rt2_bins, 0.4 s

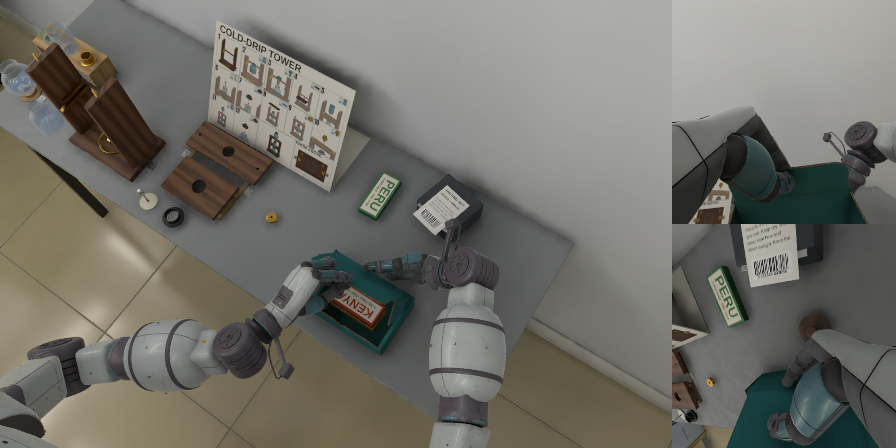R 723 -118 101, -39 90 -17, 32 -4 -95, 28, tips 21 25 153, 22 91 155, 9 54 93. L 625 -95 240, 66 -45 -61, -72 -13 -68, 0, tips 21 -48 153, 25 -64 155, 9 -54 90. Base. Camera 290 -377 1461, 33 26 -91, 46 -88 -9

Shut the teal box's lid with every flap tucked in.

0 128 128 128 128 128 128 196 128 128 128 128 128 128 128 128 128 116 130 117 122 74 129 254 128 126 127 128 130 127 128 128 124 128 128 128
